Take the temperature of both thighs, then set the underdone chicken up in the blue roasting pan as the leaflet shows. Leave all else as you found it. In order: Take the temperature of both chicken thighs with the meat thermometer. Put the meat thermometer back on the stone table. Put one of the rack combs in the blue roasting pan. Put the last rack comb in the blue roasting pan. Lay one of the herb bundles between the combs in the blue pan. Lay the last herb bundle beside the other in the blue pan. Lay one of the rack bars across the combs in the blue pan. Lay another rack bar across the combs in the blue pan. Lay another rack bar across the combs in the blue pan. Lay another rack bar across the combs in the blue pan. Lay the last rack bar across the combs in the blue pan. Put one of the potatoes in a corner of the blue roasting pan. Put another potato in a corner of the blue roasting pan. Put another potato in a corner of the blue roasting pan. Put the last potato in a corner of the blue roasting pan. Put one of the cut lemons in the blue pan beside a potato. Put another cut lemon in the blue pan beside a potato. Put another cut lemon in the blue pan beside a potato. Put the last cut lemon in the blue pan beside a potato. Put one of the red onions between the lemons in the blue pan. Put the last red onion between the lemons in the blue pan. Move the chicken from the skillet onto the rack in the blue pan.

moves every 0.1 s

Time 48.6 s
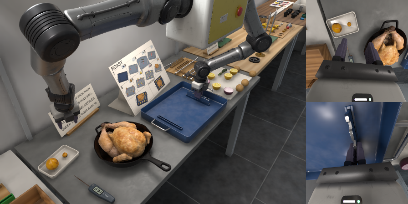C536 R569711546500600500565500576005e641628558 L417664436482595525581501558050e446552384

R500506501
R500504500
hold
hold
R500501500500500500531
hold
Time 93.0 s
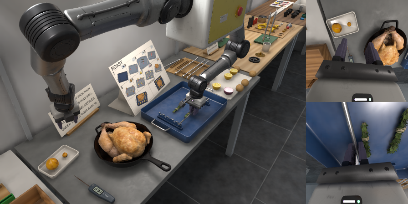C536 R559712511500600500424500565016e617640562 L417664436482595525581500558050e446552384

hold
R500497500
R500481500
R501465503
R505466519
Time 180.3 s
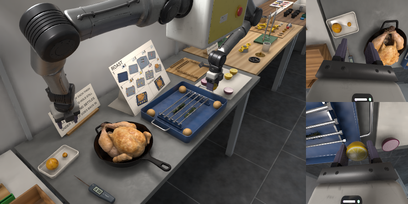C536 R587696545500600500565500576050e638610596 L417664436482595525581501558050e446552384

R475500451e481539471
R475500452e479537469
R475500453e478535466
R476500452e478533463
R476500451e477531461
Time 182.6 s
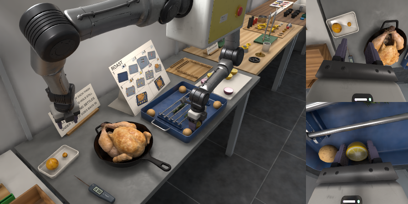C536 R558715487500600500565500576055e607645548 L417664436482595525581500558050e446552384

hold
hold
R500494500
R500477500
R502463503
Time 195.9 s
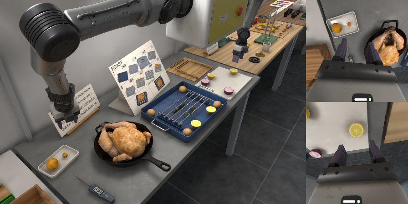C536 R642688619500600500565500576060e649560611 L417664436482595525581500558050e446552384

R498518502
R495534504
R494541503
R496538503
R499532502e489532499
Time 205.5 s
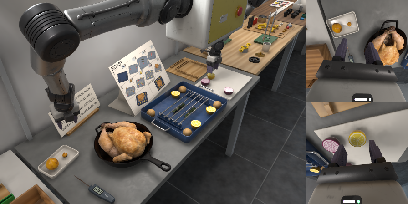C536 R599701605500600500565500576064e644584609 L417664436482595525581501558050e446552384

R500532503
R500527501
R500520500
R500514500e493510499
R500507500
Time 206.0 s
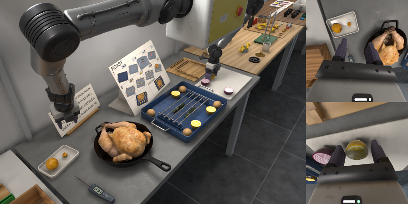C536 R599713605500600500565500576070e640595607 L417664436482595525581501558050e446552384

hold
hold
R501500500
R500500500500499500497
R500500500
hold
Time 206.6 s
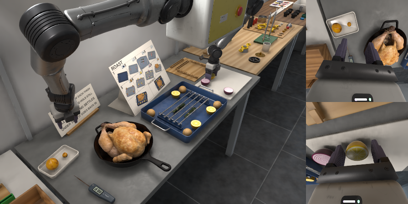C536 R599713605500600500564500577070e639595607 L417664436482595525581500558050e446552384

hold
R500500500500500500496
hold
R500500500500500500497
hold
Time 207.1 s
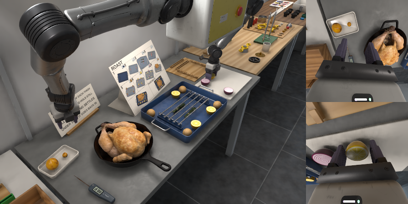C536 R599713605500600500564500577063e639595607 L417664436482595525581500558050e446552384

R500500500500500500497
hold
R500500500500500500497
hold
R500500500500500500497
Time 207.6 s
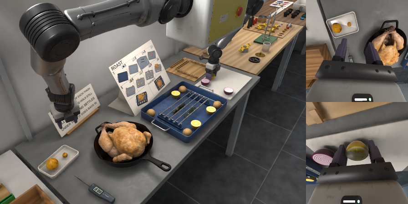C536 R599713605500600500564500577057e639595607 L417664436482595525581500558050e446552384

hold
R500500500500500500497
hold
R500500500500500500497
hold
R500497500
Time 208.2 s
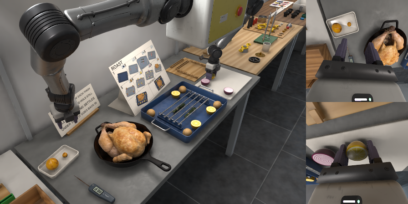C536 R599713605500600500564500577050e639595607 L417664436482595525581500558050e446552384

R500481500
R499465499
R491459492
R480464482
R467479470
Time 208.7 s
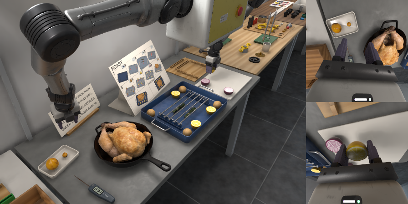C536 R596698602500600500564500577050e643585609 L417664436482595525581500558050e446552384

R460493464
R456500461
R457500461
R457500461
R457500461e476538489
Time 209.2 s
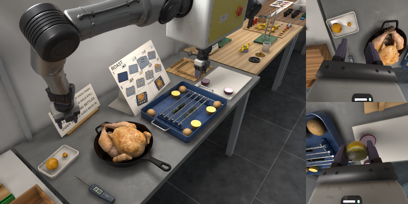C536 R574696582500600500564500576050e636601605 L417664436482595525581501558050e446552384

R457500461e473538488
R457500461e471538485
R458500461e469538482
R458500461e466537480
R458500462e464535478
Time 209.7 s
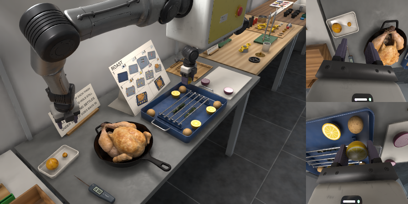C536 R552696562500600500564500576050e620621597 L417664436482595525581501558050e446552384

R457500462e462532476
R457500461e460530474
R457500461e459527473
R458500461e458524472
R458500462e457520471
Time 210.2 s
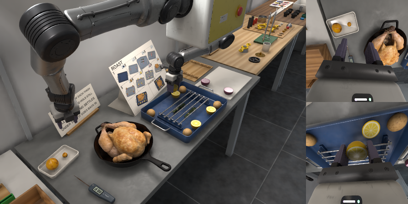C536 R530696542500600500564500577050e599636583 L417664436482595525581501558050e446552384

R458501462e457517469
R460505464e459514469
R471519472e469510473
R482533483e480506479
R493539494e490504485
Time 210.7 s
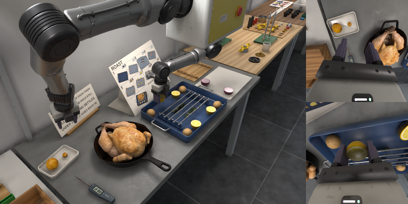C536 R513703526501600500564500577050e581643568 L417664436481595525581501558050e446552384

R499536499e496503490
R501525501e499502494
R501514500e499500497
R500505500
hold
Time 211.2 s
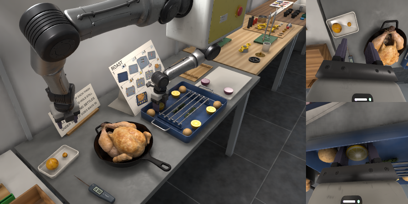C536 R512715525500600500564500577050e579643565 L417664436482595525581501558050e446552384

hold
R500500500500500500510
hold
hold
hold
R500497500
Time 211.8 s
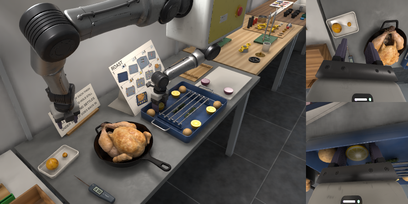C536 R512715525500600500564500577060e579643565 L417664436482595525581500558050e446552384

R500481500
R502464502
R512460510
R524467520500501500500
R536479528e536489530
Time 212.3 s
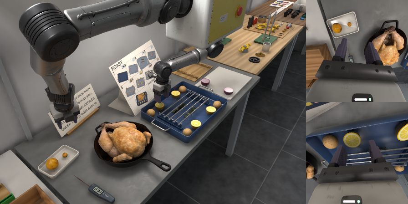C536 R517700529500600500565500576060e586642572 L417664436482595525581500558050e446552384

R543489533e541485533
R546494535
R546494535
R545493534
R545493535
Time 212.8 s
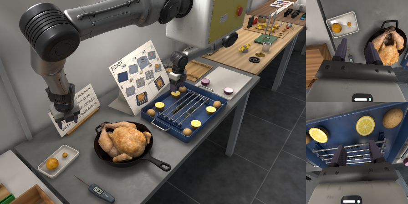C536 R539695547500600500565500576060e608632587 L417664436482595525581500558050e446552384

R545494535e540468528
R545494534
R544493535
R544493534
R545494534
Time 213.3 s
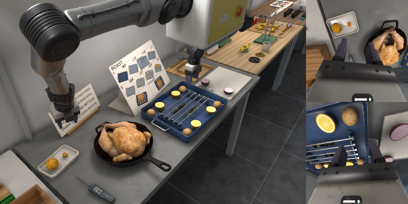C536 R563692565500600500565500576060e629613600 L417664436482595525581500558050e446552384

R544494534
R544493534
R543493533
R535495527
R525497519
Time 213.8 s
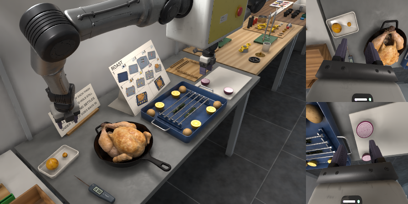C536 R585688582500600500565500576060e642590607 L417664436482595525581500558050e446552384

R513498510
R506499504
hold
hold
hold
R500500500500500500514
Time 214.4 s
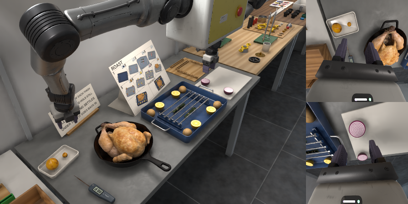C536 R588688584500600500565500576060e644586608 L417664436482595525581500558050e446552384

hold
hold
hold
hold
hold
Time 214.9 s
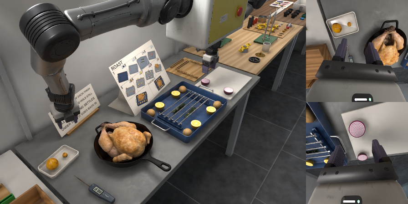C536 R588688584500600500565500576074e644586608 L417664436482595525581500558050e446552384

R499510502
R496527505
R495538506e488526495
R496539505
R498535504
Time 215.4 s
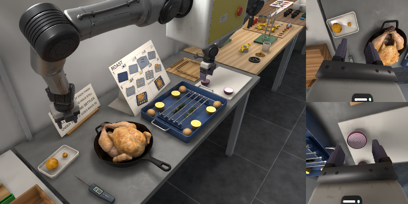C536 R587701587500600500565500576074e640596606 L417664436482595525581501558050e446552384

R500531502
R500524500
R500517500
R500510500
hold
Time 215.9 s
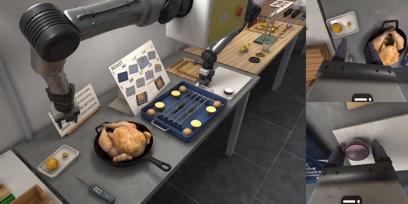C536 R586713587500600500565500576074e637604603 L417664436482595525581501558050e446552384

hold
hold
hold
R500500500500500500497
R500500500500500500496
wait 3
R500500500500500500497
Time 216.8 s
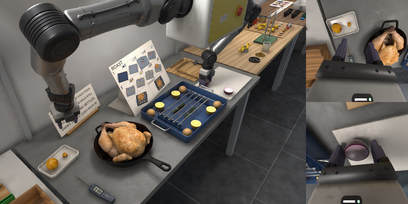C536 R587713587500600500565500576070e637604603 L417664436482595525581500558050e446552384

hold
R500500500500500500497
hold
R500500500500500500497
hold
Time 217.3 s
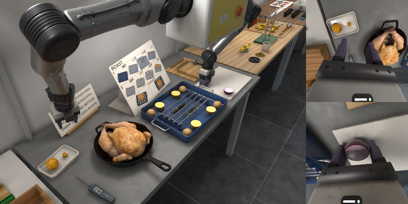C536 R587713587500600500565500576061e637604603 L417664436482595525581500558050e446552384

R500500500500500500497
hold
R500500500500500500497
hold
hold
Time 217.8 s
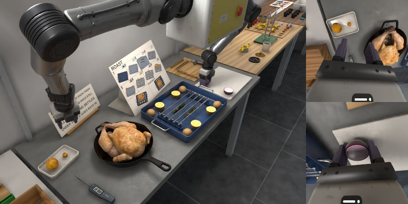C536 R587713587500600500565500576056e637604603 L417664436482595525581500558050e446552384

R500497500
R500482501
R498466500
R491459494
R480464485
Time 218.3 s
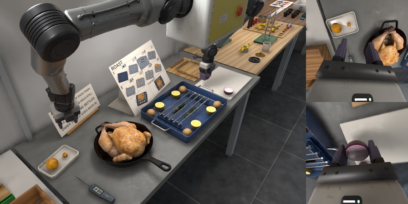C536 R584699585500600500565500576056e639597605 L417664436482595525581500558050e446552384

R467478475
R459492469
R455500466e474538490
R455501466
R455500467
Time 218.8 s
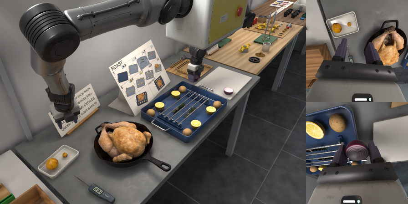C536 R563696569500600500565500576056e630610602 L417664436482595525581501558050e446552384

R456500466
R456500466
R456500467
R456500467e459529480
R456500467
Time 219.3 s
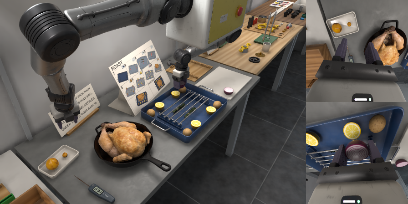C536 R542696553500600500565500576056e612628591 L417664436482595525581501558050e446552384

R456502468
R460507469
R471520477
R483533487
R494539496e488507488
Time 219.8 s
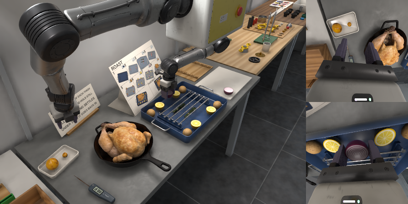C536 R524706540500600500565500576056e594639579 L417664436482595525581501558050e446552384

R499535499e492504492
R500523501
R501513500
R501506500
hold
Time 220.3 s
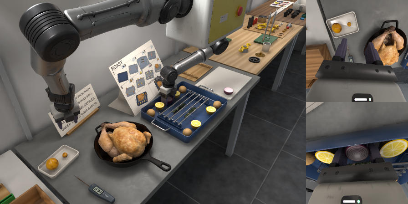C536 R524715540500600500565500576056e592640576 L417664436482595525581500558050e446552384

hold
R500501500500500500508
hold
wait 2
R500496500
R500480501
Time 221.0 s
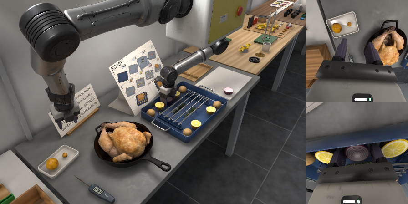C536 R524715540500600500565500576064e592640576 L417664436482595525581500558050e446552384

R503463501
R515460504
R530467506
R545479509e538484519
R553488510e544480520
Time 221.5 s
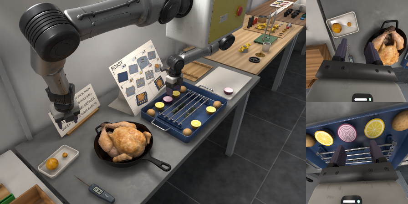C536 R535698542500600500565500576064e604635584 L417664436482595525581500558050e446552384

R556493511
R557494511
R556494511
R555493511
R555493511
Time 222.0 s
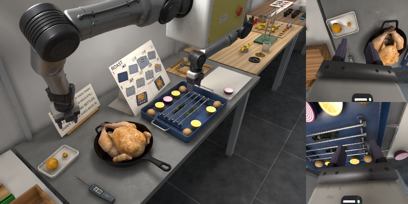C536 R564694548500600500565500576064e628621592 L417664436482595525581500558050e446552384

R555493511
R556494511e532460515
R556493511
R555493511
R555493511
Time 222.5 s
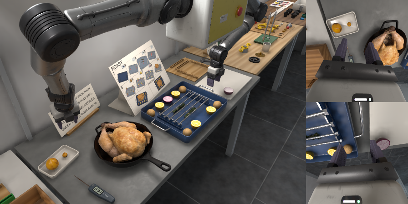C536 R593691554500600500565500576064e645600599 L417664436482595525581500558050e446552384

R555494511
R553494511
R543495508
R530496505
R516498503
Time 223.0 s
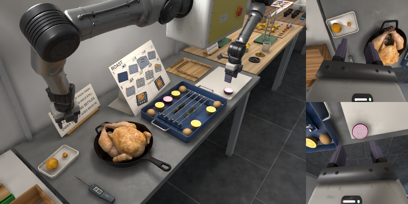C536 R617688558500600500565500576064e652582602 L417664436482595525581500558050e446552384

R508499502
hold
hold
hold
hold
R497518502500500500510
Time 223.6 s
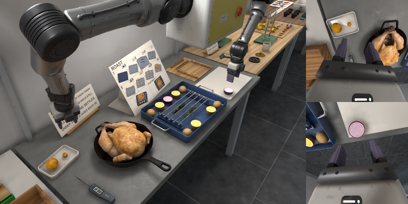C536 R619688559500600500565500576064e652581603 L417664436482595525581500558050e446552384

R495536505
R494542505
R496537504
R499532502
R500527501e492520494
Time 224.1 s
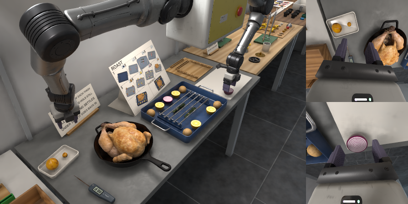C536 R617706561500600500565500576074e650594597 L417664436482595525581501558050e446552384

R500520500
R499514501
R500507500
R500502500
hold
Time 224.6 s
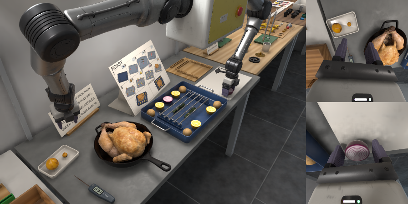C536 R617713561500600500565500576074e648599596 L417664436482595525581501558050e446552384

hold
R500500500500500500497
R500500500500500500496
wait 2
R500500500500500500497
hold
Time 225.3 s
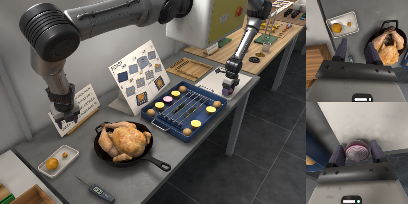C536 R617713561500600500565500576067e648599596 L417664436482595525581500558050e446552384

R500500500500500500497
hold
R500500500500500500497
hold
R500500500500500500497
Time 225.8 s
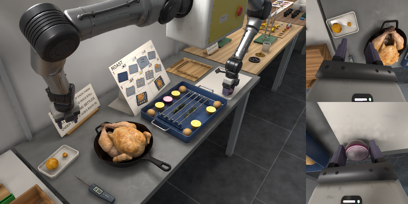C536 R617713561500600500565500576061e648599596 L417664436482595525581500558050e446552384

hold
R500500500500500500497
hold
R500497500
R500483500
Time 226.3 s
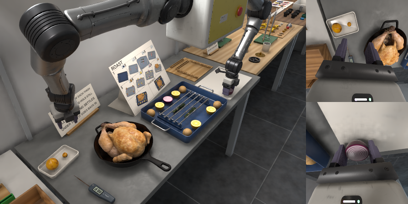C536 R617713561500600500565500576056e648599596 L417664436482595525581500558050e446552384

R499467499
R494459492
R486463482
R476478468
R469492460
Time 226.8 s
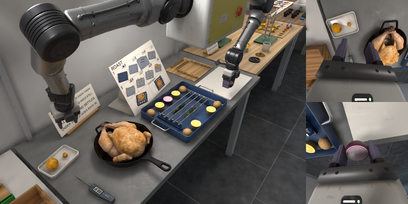C536 R612696554500600500565500576056e650593598 L417664436482595525581500558050e446552384

R466499456
R466500457e488541476
R466501457e485542474
R466501457e483541470
R466500457e482539467
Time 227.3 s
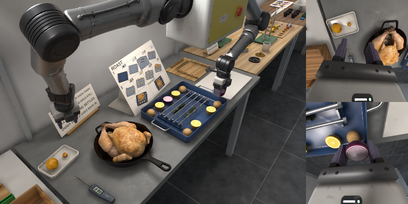C536 R594696532500600500565500576056e645614585 L417664436482595525581501558050e446552384

R466500457e480538465
R466500458e478536463
R466500457e476533461
R467503458e474530460
R470508461e474527462
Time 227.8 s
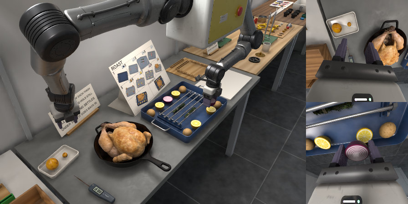C536 R576696509500600500565500576056e633632565 L417664436482595525581501558050e446552384

R479521472e477520472
R488534485
R496538496
R499533500
R501523500
